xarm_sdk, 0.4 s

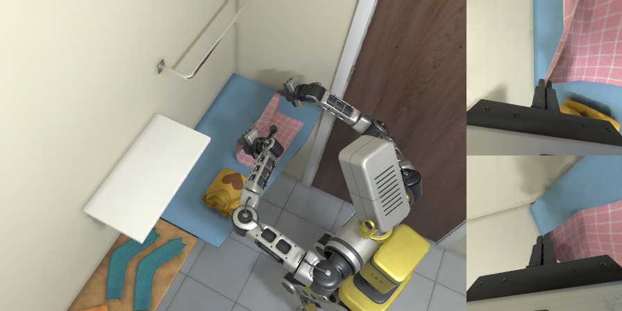R 681 -295 159, 77 1 -64, -64 -1 -77, 2. L 624 -1 157, 76 -1 -65, -65 2 -76, 2. Base. Camera 16 639 1554, 36 -35 -86, -70 -71 0
right.set_servo_cartesian([680.6, -294.8, 159.2, -129.9, 0.1, -89.0])
right.set_gripper_position(14)
left.set_servo_cartesian([623.7, -0.6, 156.8, -130.3, 0.2, -91.1])
left.set_gripper_position(14)
base.move(0.0, 0.0, 0.0)

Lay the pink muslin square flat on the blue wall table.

right.set_servo_cartesian([670.0, -299.1, 124.9, -127.6, 0.0, -87.1])
right.set_gripper_position(0)
left.set_servo_cartesian([609.0, -3.9, 123.4, -127.4, 0.4, -88.0])
left.set_gripper_position(20)
base.move(0.1, 0.0, 0.0)
